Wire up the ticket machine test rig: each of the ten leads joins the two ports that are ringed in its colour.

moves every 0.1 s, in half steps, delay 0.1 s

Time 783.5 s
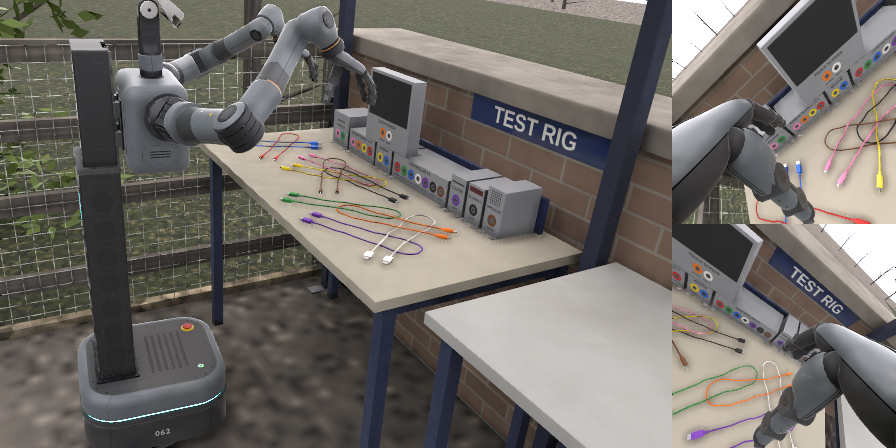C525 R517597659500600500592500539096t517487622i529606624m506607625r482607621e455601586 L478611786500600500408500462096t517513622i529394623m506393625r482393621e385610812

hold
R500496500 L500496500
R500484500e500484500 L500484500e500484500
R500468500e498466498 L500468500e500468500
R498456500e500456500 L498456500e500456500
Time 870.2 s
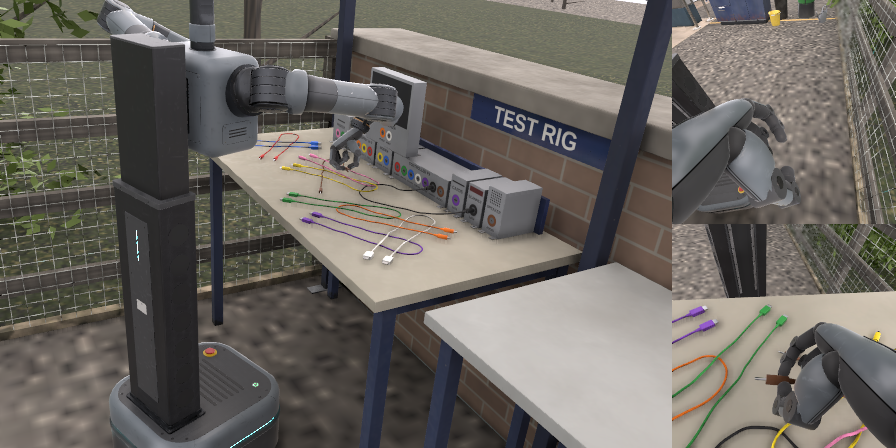C525 R525664706524589461403524494000t517533608i525554609m506545564r486543557e537594648 L378647766468588534550485585019t517478608i526430609m506456575r487460567e338566743

R549486471502448500500t502509496i500492495
R552488469502448500500t502508497m500500499
R554492470502448498500t502506497i500494496
R556494470502448498500
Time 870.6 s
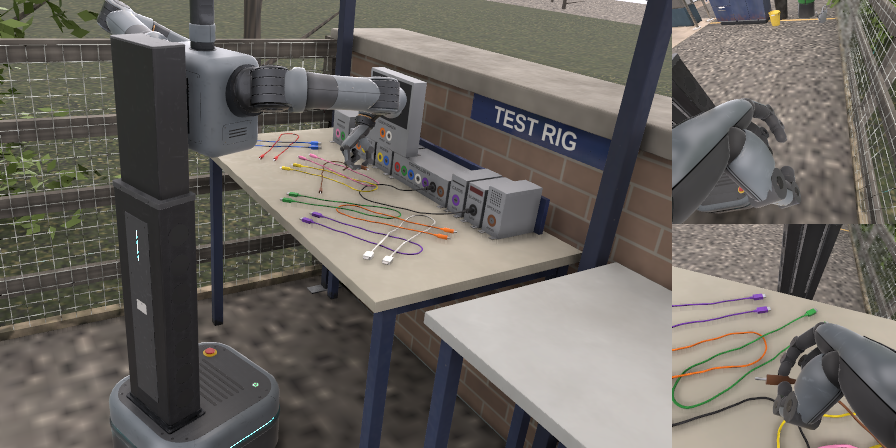C525 R535661701536589473411524461000t517533608i525554609m506545564r486543556e538590646 L378647766468588534550485585019t517478608i526430609m506456575r487460567e338566743

R556498470502448500500
R556500470502448500500i500494497
R558502470502448500500t501506498
R557504472502448500500
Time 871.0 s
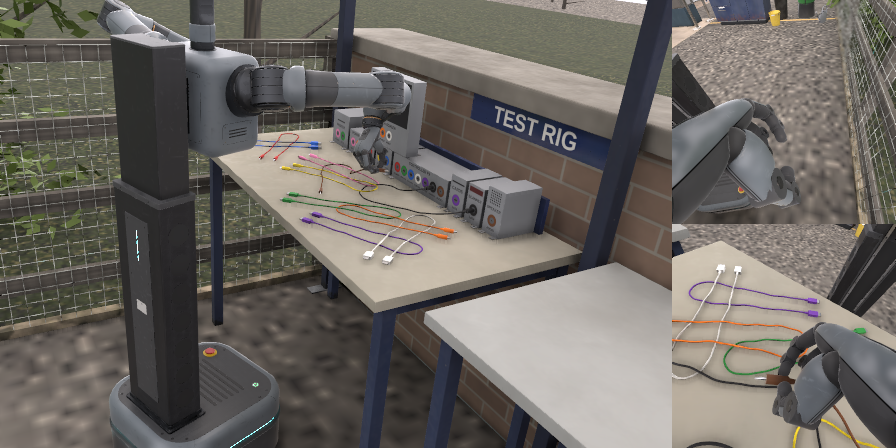C525 R549660694544589494437526426000t517533608i525554609m506545563r486543556e541584637 L378647766468588534550486585019t517478608i526430609m506456575r487460567e338566743

R557506472502448502500
R557510472504448502500
R557514474504448502500t501506497
R557518476502448502500t501507497
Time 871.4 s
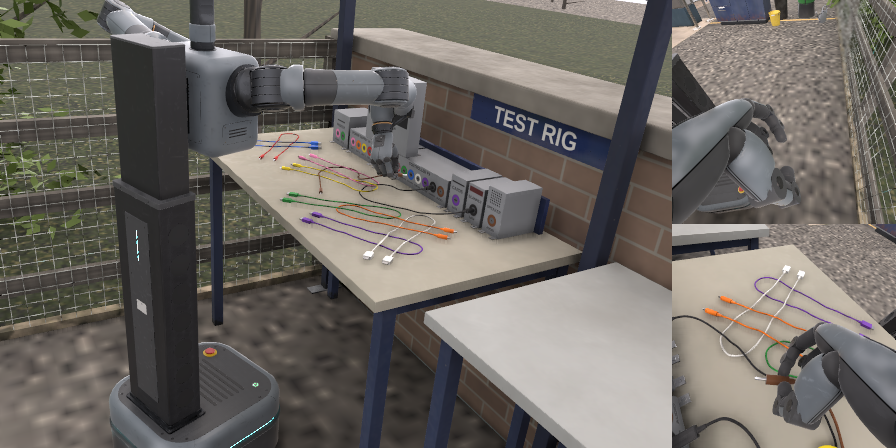C525 R561662689542590511466527410000t517533608i525554609m506545563r486543556e542582630 L378647766468588534550486585019t517478608i526430609m506456575r487460567e338566743

R557524480502450500500
R556530484502452500500t501508497i499493496
R547536491502460502500t502509496i500492495
R536538498500470502500t502510495i499491494
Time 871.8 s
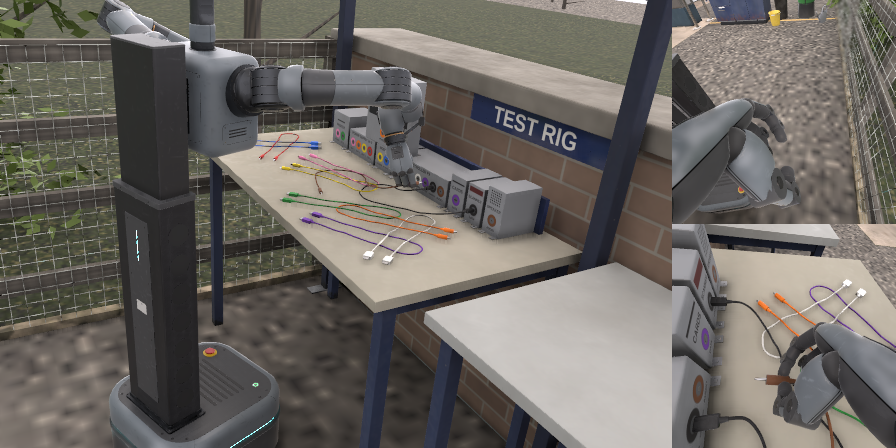C525 R574668685533590528506528404000t516533608i525554609m506545563r486543556e542581621 L378647766468588534550485585019t517478608i526430609m506456575r487460567e338566743

R526534503500484500500t502512494i499489493
R513526505t502513494
R506514505t502511495i499490494
Rt502507497i499493496
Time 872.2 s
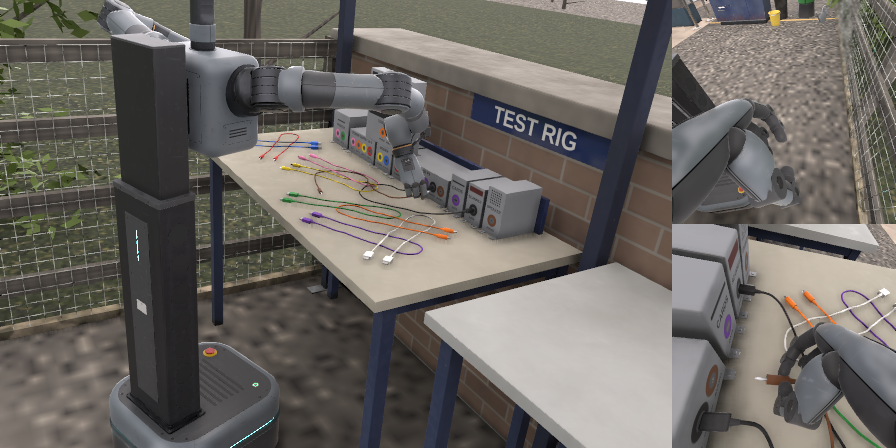C525 R579675686529590531515528405000t516534607i525554609m506545563r486543556e542584622 L378647766468588534550485585019t517478608i526430609m506456575r487460567e338566743

Rt502505498i499495497
hold
R502500500
R511500505
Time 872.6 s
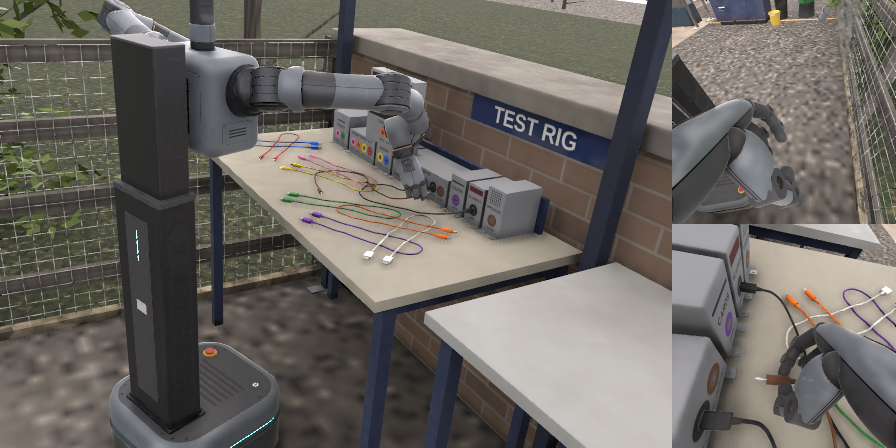C525 R579675686529590531515528405000t516534608i525554609m506545563r486543556e542584622 L378647766468588534550485585019t517478608i526430609m506456575r487460567e338566743

R519500510502498500500
R521500514
R519502514
R519502512500498498500
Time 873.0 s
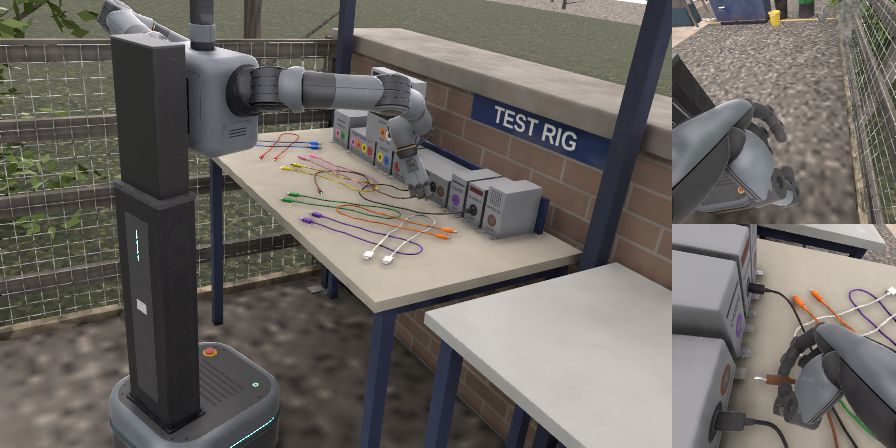C525 R582675688529590532516529406000t516534608i525554609m506545563r486543556e542585624 L378647766468588534550485585019t517478608i526430609m506456575r487460567e338566743

R517500510
R515500510
R515500508
R511502505
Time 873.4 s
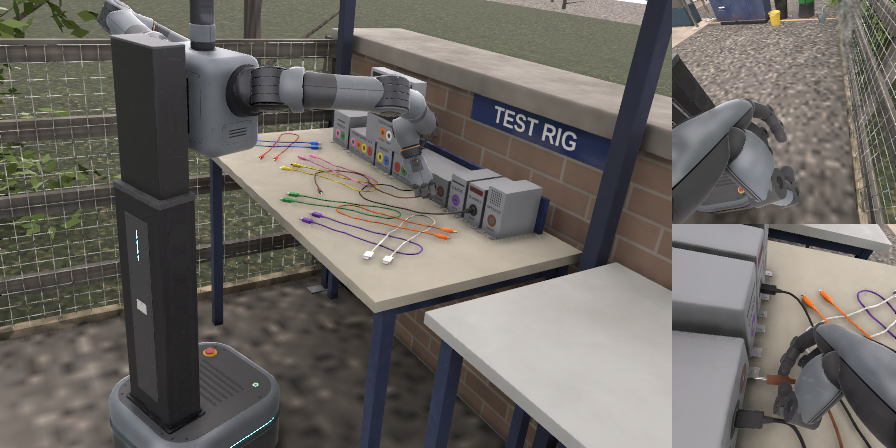C525 R587676691529590532517528406000t516534608i525554609m506545563r486543556e542587627 L378647766468588534550485585019t517478608i526430609m506456575r487460567e338566743

R510504505
R508504503
R504504500
R502502500
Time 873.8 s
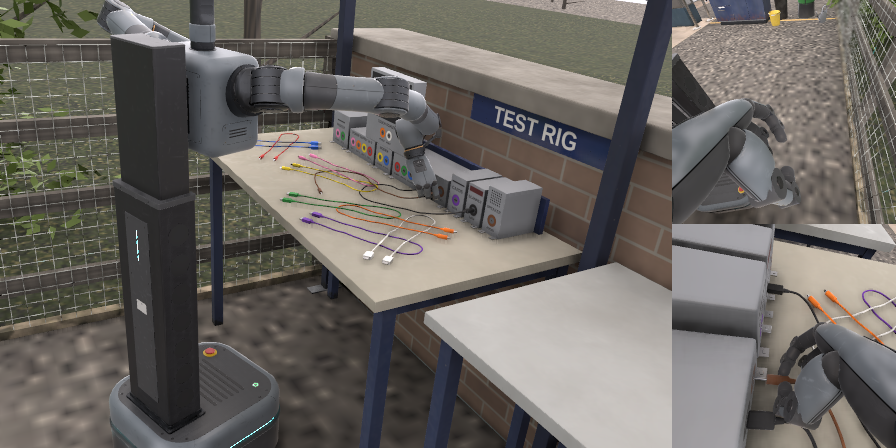C525 R589676692529590533517529406000t516534608i525554609m506545563r486543556e542588629 L378647766468588534550485585019t517478608i526430609m506456575r487460567e338566743

R502498500e502492504
R502494502
R502492502
R502492502
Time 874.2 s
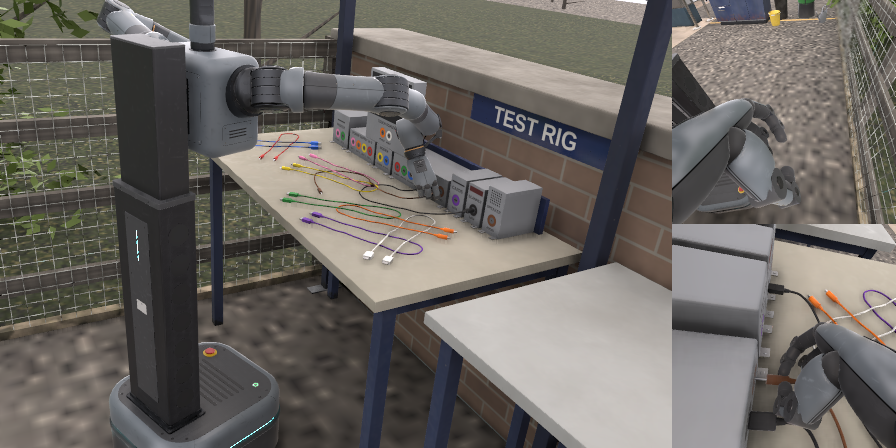C525 R589676692529590532517528406000t516534608i525554609m506545563r486543556e542587629 L378647766468588534550485585019t517478608i526430609m506456575r487460567e338567743

R502492502t502506497i500493496
R502498500t502505498i500494497
R502500498i500495497
R502504498
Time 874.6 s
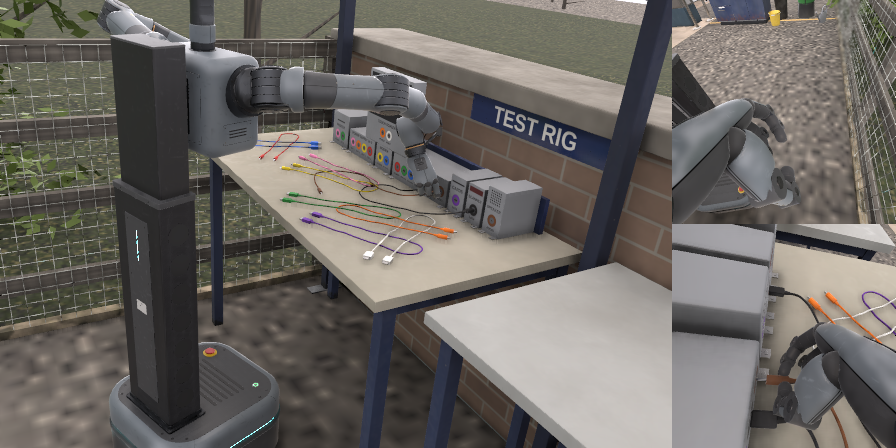C525 R589675692529590533517529406000t516533608i525554609m506545563r486543556e542586629 L378647766468588534550485585019t517478608i526430609m506456575r487460567e338567743

R502506500
R502504502
R502500504
hold
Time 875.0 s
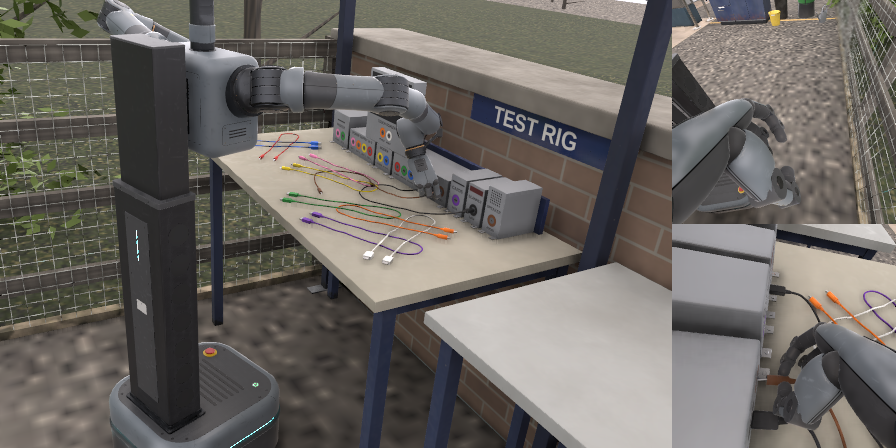C525 R589676692529590532517528406000t516533608i525554609m506545563r486543556e542587630 L378647766468588534550485585019t517478608i526430609m506456575r487460567e338567743

R502498502t502506497i500494496
Rt502507497i500493496
R502500500t502509496i500492495
Ri499491495
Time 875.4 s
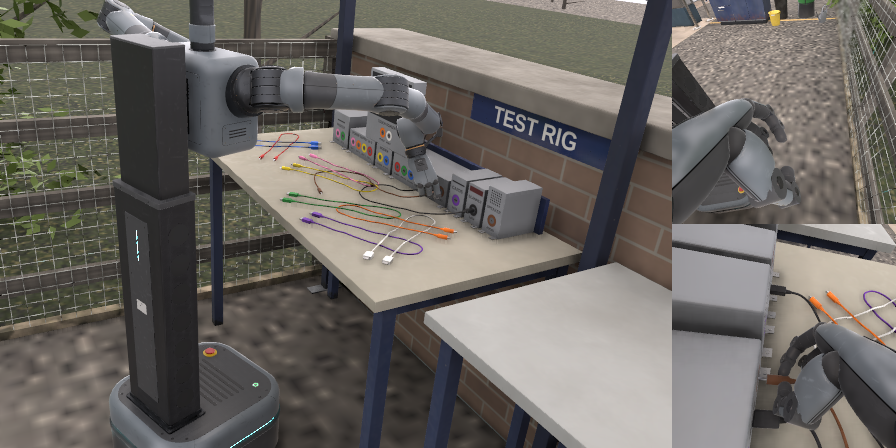C525 R590676693529590532517528406000t517533608i525554609m506545563r486543556e542587630 L378647766468588534550485585019t517478608i526430609m506456575r487460567e338567743

Rt502511495i499490493
Rt502512495i499489493
R502498500t503512494
R502496502502500500500i499488492
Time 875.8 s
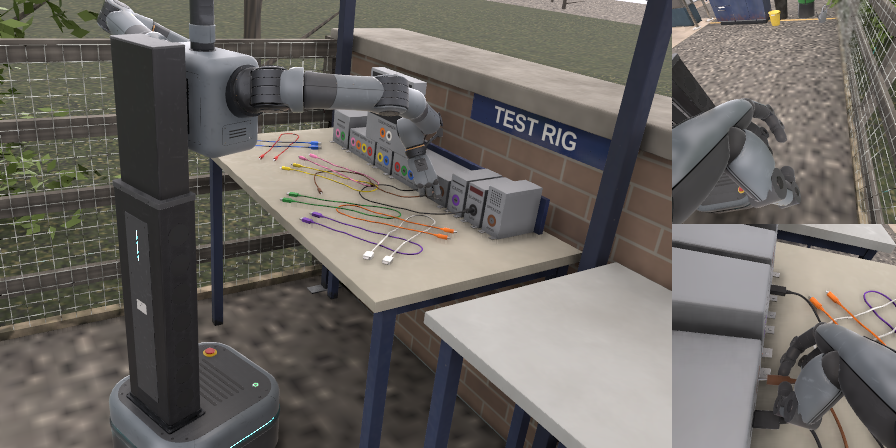C525 R590676693529590533517529406000t516534608i525554609m506545563r486543556e542587630 L378647766468588534550485585019t517478608i526430609m506456575r487460567e338567743

R502494502502500498500
R502494502
R502494504500500498500
R502496504502500498500
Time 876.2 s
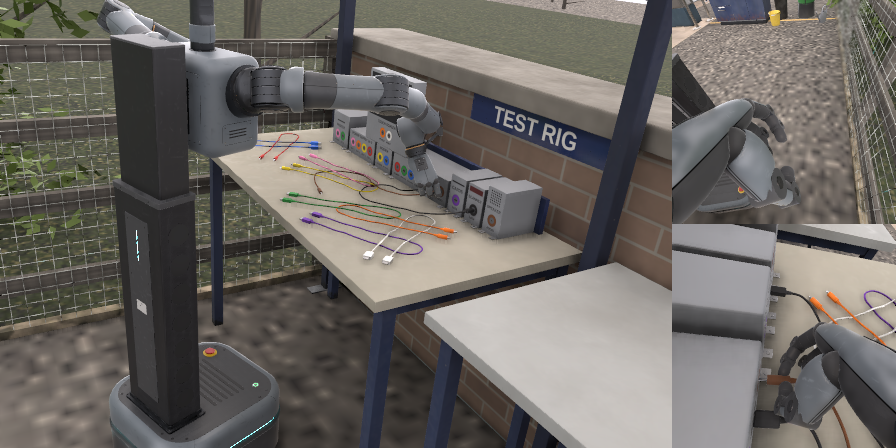C525 R590675693530589533517529406000t516534607i525554609m506545563r486543556e542586629 L378647766468588534550485585019t517478608i526430609m506456575r487460567e338567743

R504500504502500498500
R504502500502500496500
R506498501
R506496499
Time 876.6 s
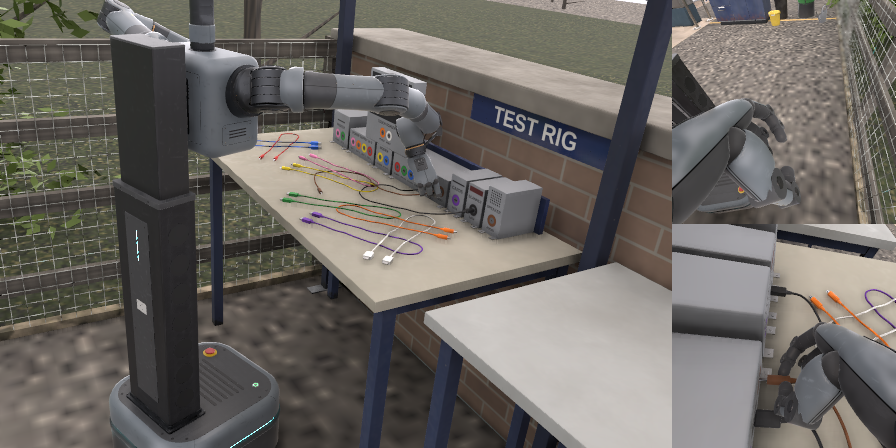C525 R590675693532588534518530406000t516534607i525554609m506545563r486543556e542586629 L378647766468588534550485585019t517478608i526430609m506456575r487460567e338567743

R504494500500500498500
R502494504
R504496504502500498500
R504500504502500496500
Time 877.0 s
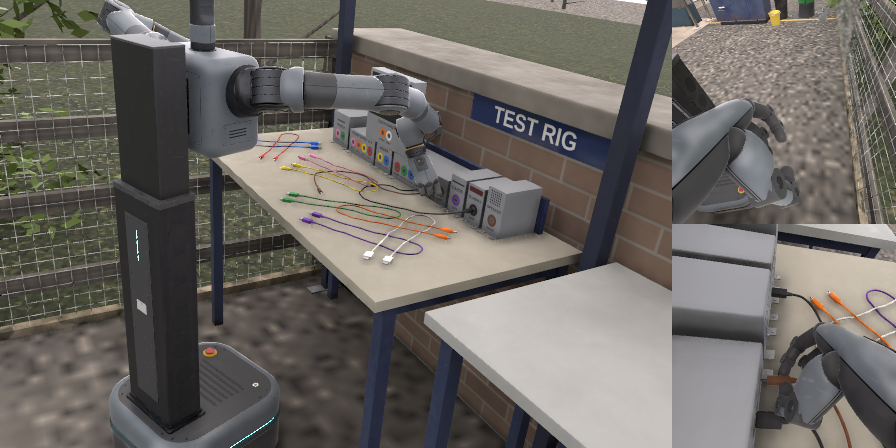C525 R590675693532588534518530406000t515534607i525555609m506545563r486543556e542586629 L378647766468588534550485585019t517478608i526430609m506456575r487460567e338567743

R506500505
R508498505502500498500
R507498507502500498500
R509498507
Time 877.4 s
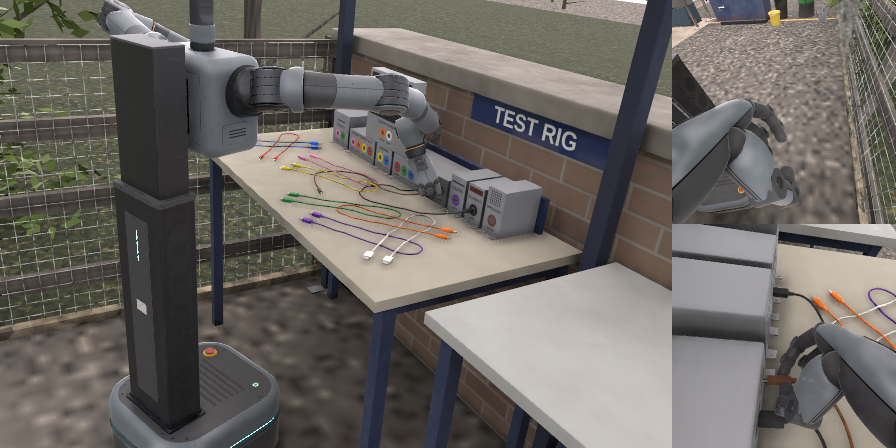C525 R591675693534587535518531407000t515534607i525555609m506545563r486543556e542586629 L378647766468588534550485585019t517478608i526430609m506456575r487460567e338567743

R509498507502500496500
R511498509
R513498509t504512494
R513498511502498498500
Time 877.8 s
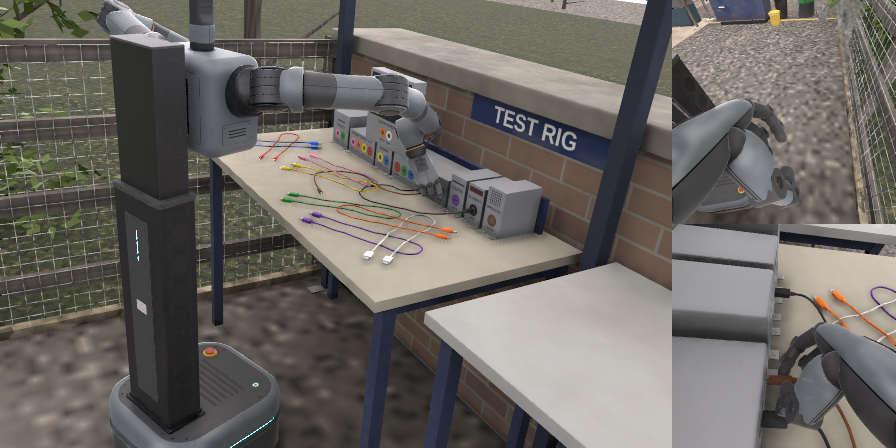C525 R592675694535587536519531407000t514535607i525555609m506545563r486543556e542586630 L378647766468588534550485585019t517478608i526430609m506456575r487460567e338567743

R513500511
R513498509502500496500
R509498509
hold
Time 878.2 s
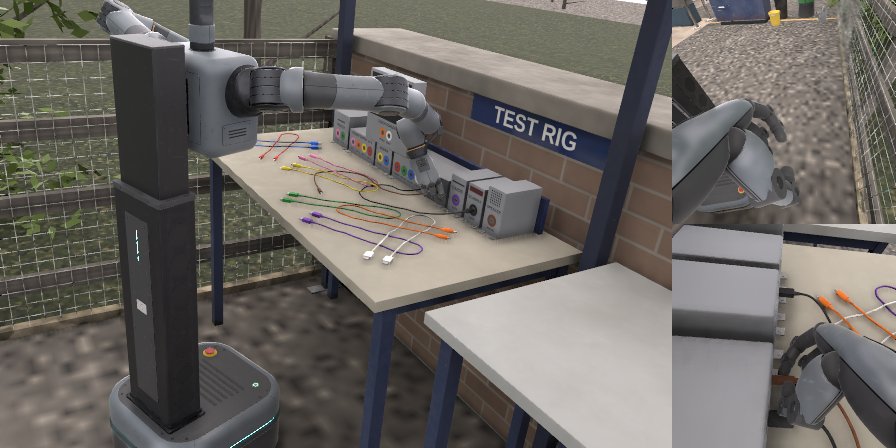C525 R593675695536586537519532407000t513535606i525555609m506545563r486543556e542587630 L378647766468588534550485585019t517478608i526430609m506456575r487460567e338567743

hold
hold
R504498504
R500498502
R498498502
